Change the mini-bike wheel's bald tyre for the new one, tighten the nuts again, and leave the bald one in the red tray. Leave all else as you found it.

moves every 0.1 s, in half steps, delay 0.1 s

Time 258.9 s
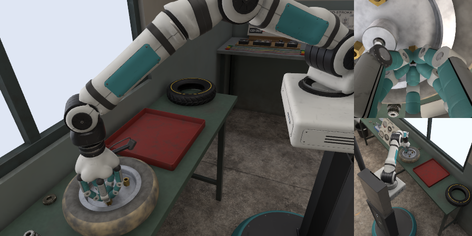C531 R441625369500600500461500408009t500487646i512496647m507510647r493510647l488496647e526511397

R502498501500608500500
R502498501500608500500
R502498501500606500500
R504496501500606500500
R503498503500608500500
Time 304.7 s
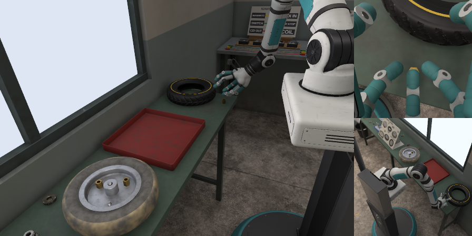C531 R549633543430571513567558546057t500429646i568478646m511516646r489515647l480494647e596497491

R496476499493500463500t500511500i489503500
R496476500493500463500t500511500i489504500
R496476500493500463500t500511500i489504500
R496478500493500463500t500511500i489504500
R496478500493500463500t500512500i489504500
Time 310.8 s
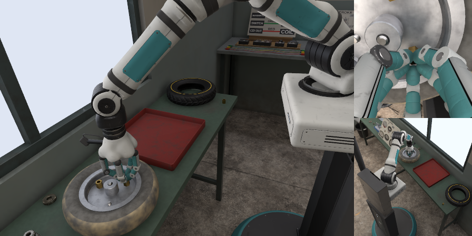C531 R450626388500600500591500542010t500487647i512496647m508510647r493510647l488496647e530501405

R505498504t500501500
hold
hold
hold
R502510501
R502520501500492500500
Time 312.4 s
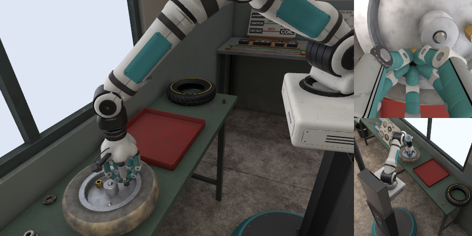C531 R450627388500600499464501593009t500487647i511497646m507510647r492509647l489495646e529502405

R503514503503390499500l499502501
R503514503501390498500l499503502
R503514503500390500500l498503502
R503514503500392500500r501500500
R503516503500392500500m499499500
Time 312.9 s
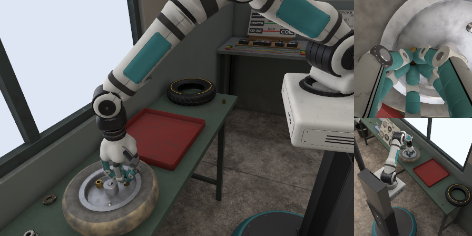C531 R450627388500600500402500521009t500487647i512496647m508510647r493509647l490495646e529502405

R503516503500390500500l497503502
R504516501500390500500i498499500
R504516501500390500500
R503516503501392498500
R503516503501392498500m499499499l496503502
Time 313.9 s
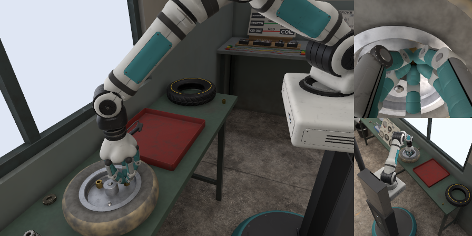C531 R450627388500600500521500402009t500487647i512497647m508511647r493510647l489497646e529502405

R504506501500426500500m498498499r500498499
R504492501m498497498
R504488501500528500500i498498499
R503490503499578502500i499499499m500498499l501499499
R505494504500602500500i500500499m501500500r501499500l503499498
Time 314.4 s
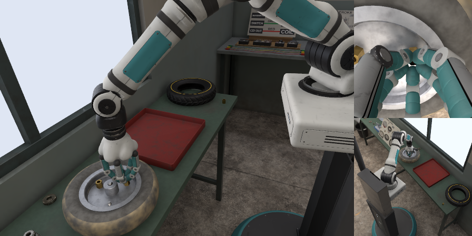C531 R450626388500600500560500420009t500488647i511496647m507510646r492510647l485498648e530501405

R504496501500606500500r501500500l503499498
R502498501500608500500i500501500
R502500501500608500500
R502498501500608500500l501500500
R502498501500606500500
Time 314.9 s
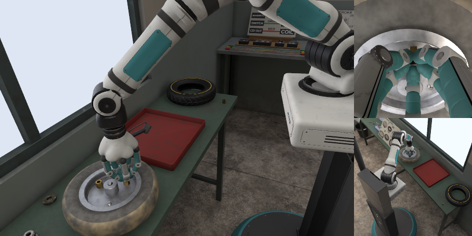C531 R450626388500600500467500406009t500488647i512496647m508510647r493510647l487496647e530501405

R504498501499606502500
R504498501500608500500
R502498501500608500500
R501498503500608500500
R504498501500608500500
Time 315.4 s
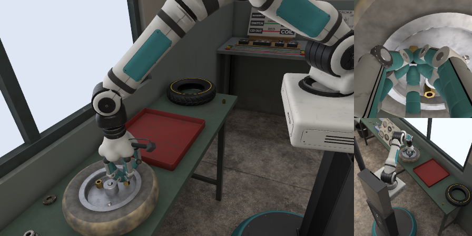C531 R451626388500600500403500476009t500488647i512496647m508510647r493510647l488496647e530501405

R504498501500608500500
R502498501500608500500
R501498503500606500500
R501498503500606500500
R504498501501608503500
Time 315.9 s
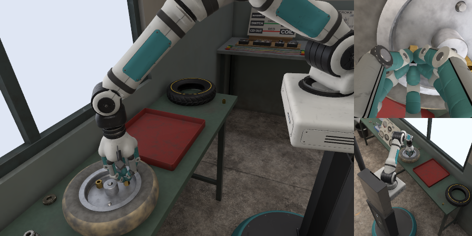C531 R450626388501600500427501568009t500488647i512496647m508510647r493510647l488496647e530501405

R504498501502608501500
R502498501500608500500
R502498501499608502500
R504498501499608502500
R504496501500606500500
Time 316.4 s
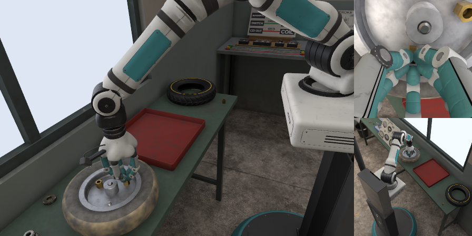C531 R450626388500600500518500598009t500488647i512496647m508510647r493510647l488496647e530501405

R502498501500606500500
R502498501500608500500
R502498501500580500500
R501498503500538500500
hold
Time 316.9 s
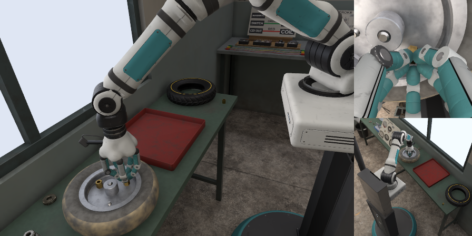C531 R451626388500600500589500546009t500488647i512496647m508510647r493510647l488496647e530501405

R504498501
hold
R502502501
R502512501
R503514499500472500500
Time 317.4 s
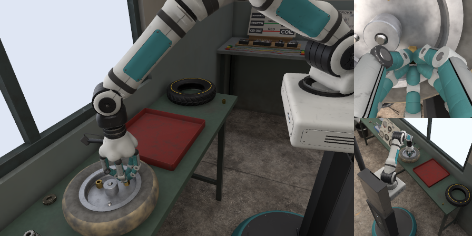C531 R450626388500600500591500542009t500488647i512496647m508510647r493510647l488496647e530501405

R504508500500428500500
R504506501500400500500m499499500
R504506501500392500500i499499500
R504506501500392500500l501500499
R504506501500392500500
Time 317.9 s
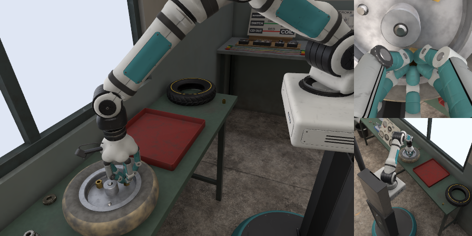C531 R450627388500600500549500587009t500488647i512497647m508511647r493510647l488496647e529502405

R504506501500390500500i498499499m499498499l502501499
R504506501498390499500
R504506501498392499500r501500500
R504508501500392500500
R504508501500390500500m499498499
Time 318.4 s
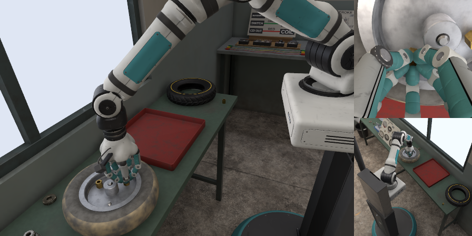C531 R450627388500600500454500589009t500487647i512496647m507510647r492509647l488496647e529502405

R504506501501390498500t500501499
R506508502501392498500
R506508502500392500500t500502499l503502499
R506506502498390499500
R503508503500390500500
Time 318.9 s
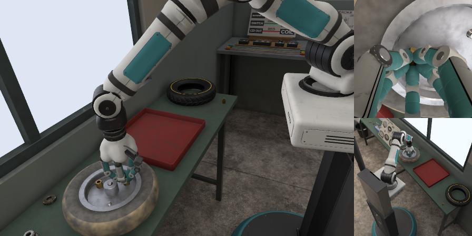C531 R450627388500600500400500510008t500487646i512496647m507510647r492509646l488495647e530502405

R503508503500392500500r502501500
R506508502501392498500
R503508503501392498500i497500499l502503498
R503508503500390500500m499498499
R503508503500390500500
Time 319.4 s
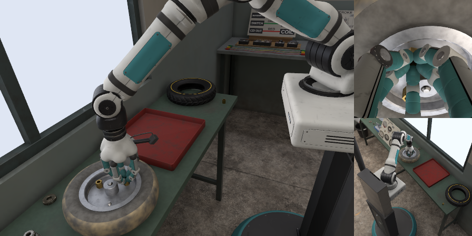C531 R450627388500600500438500422008t500488646i512496647m507510647r493510646l489496647e529502405

R503508503500392500500t500502500i497500500
R504508501500392500500
R503508503500390500500m498497499
R503508503500390500500i496499499l501500500
R504508501500392500500r501500500
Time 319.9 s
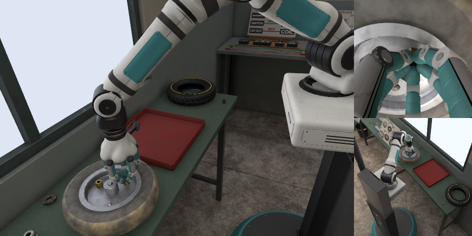C531 R450627388500600500532500405008t500489647i512497647m507511647r493510647l488497646e529502405

R504510501500392500500l500499500
R504510501500390500500t500501499
R504510501499390502500l501500500
R502506501499404502500t500500499
R502496501500444500500m499496498
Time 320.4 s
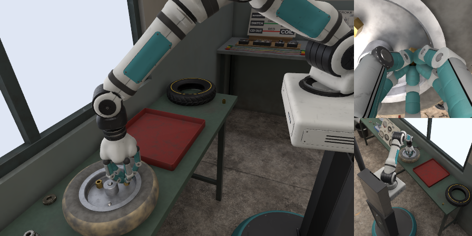C531 R451627388500600500597500475008t500488647i511497647m507510647r492510647l488496647e530502405

R504490501500494500500r502500500
R504490501500550500500i498499499m499497499
R503492503500588500500t500501500i500500499m500500499r500499499
R501494503500604500500i501501499m500501500
R502496501499608502500t500501500
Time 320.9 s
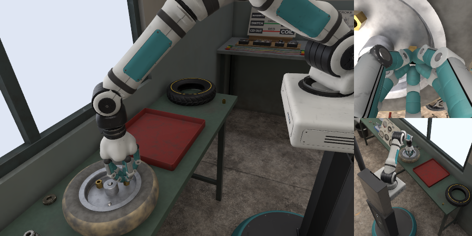C531 R451625388500600500594500465008t500487647i511495647m507509647r493510647l488496647e530501405

R504498501499608502500i500501500
R504498501500608500500
R502498501500608500500
R502498501500606500500
R502498501500606500500
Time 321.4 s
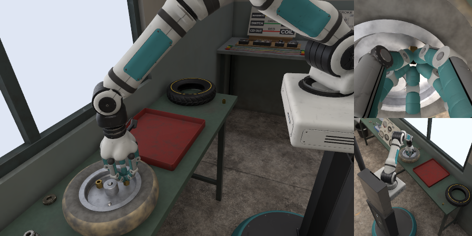C531 R451625388500600500521500402009t500488647i512496647m507510647r492510647l488496647e530501405

R501498503500608500500
R502498501500608500500
R504498501500608500500
R504498501500606500500
R503498503500606500500
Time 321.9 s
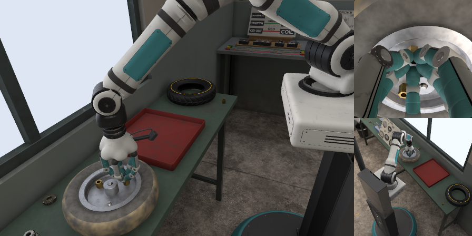C531 R451625388500600500430500429009t500488647i512496647m507510647r492510647l488496647e530501405

R501498503500608500500
R502498501500608500500
R502498501500608500500
R504498501500606500500
R504498501499606502500
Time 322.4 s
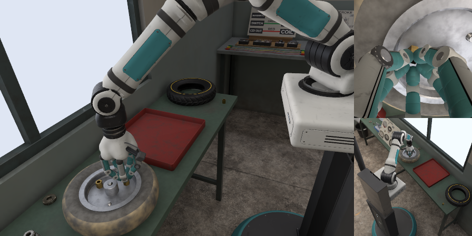C531 R450625388501600500402501520009t500488647i512496647m507510647r492510647l488496647e530501405

R504498501499608502500
R502498501500608500500
R502498501500608500500
R502498501500608500500
R504496501500606500500
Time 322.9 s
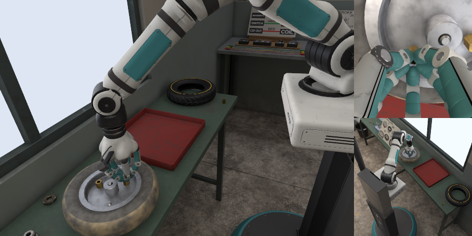C531 R451625388500600500463500593009t500488647i512496647m507510647r492510647l488496647e530501405

R501496503500606500500
R501498503500608500500
R502498501500608500500
R504498501502606501500
R504498501502604501500
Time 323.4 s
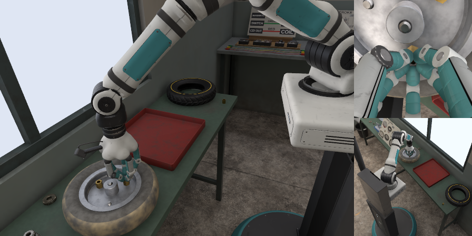C531 R450625388500600499558500582009t500488647i512496647m507510647r492510647l488496647e530501405

R502498501500572500500
R502498501500530500500
hold
hold
R504506501
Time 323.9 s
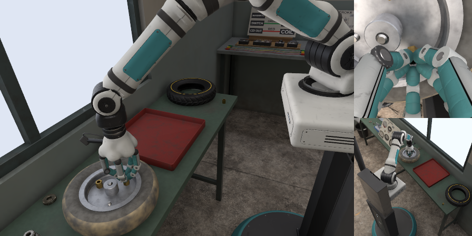C531 R451625388500600500591500542009t500488647i512496647m507510647r492510647l488496647e530501405

R502514501499492502500
R502512501499456502500
R504508501500416500500
R503508503500396500500
R503506503500392500500r501499500
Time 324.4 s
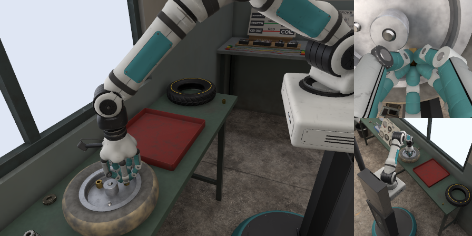C531 R450627388499600500573501568009t500488647i512497647m507511647r492510647l489496647e530502405

R503506503501392498500i498499500m500498500
R504508501501390498500i498499499
R504508501500390500500
R503508503500392500500
R503508503500392500500
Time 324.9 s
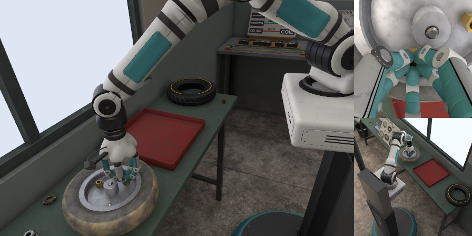C531 R450627388500600500483500599009t500488647i512497647m507510647r492510647l488496647e530502405

R504508501500390500500i498499499m501498499r502499499
R504508501500390500500
R504508501500390500500
R504508501500392500500
R504508501500392500500
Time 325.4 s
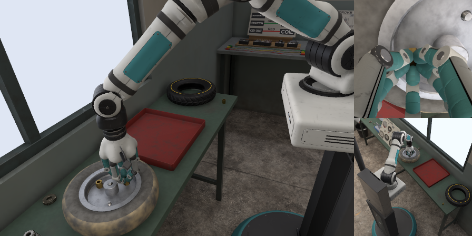C531 R450627388500600500408500540009t500488647i512496647m507510647r493510647l489496647e530502405

R504508501500390500500i497499500
R504508501500390500500t500501499
R504508501501392498500i497500499
R504508501501392498500i497500499r502499500l500502500
R504508501500390500500m500499500
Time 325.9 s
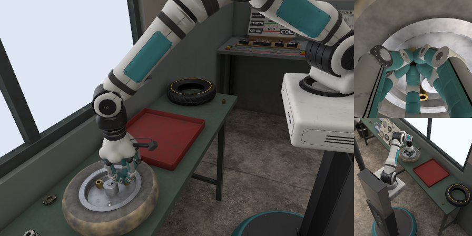C531 R450627388500600500416500445009t500487647i512496647m508510647r493510647l489496647e530502405

R504508501498390499500
R504508501500392500500m499499499
R503508503500392500500l500502499
R504508501500390500500i496500498r501499499
R504508501500390500500
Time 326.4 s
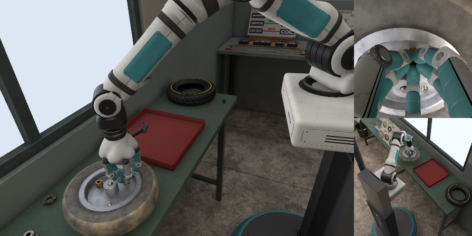C531 R450626388500600500500500400008t500488646i512496647m508510646r493510647l488496647e530502405

R503508503500392500500
R503508503500392500500l501501500
R502508501500390500500m499498500
R502508501500390500500t500501500
R504508501500392500500
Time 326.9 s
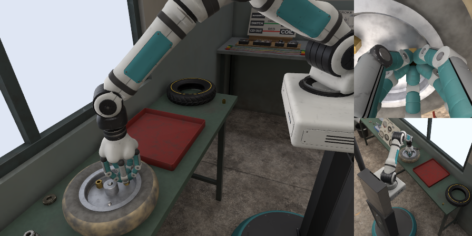C531 R450627388500600500584501446009t500488646i512496647m507510646r493510647l488497646e530502405

R504502501500418500500l502501500
R504492501t500501500
R504488501498516499500
R503490503500568500500i498500499m499499499r501499499l501500499
R503494503500598500500t500500499i500501500r500499500
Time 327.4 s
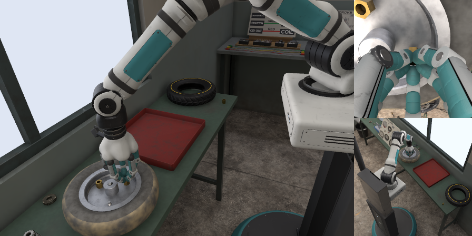C531 R451626388500600500600500492008t500488647i511496646m507510647r493510647l488497647e530501405

R502496501500606500500t500500499m500500499
R502496501500608500500
R502498501500608500500r500500499
R502498501500606500500t500501500
R502498501500606500500m500499500
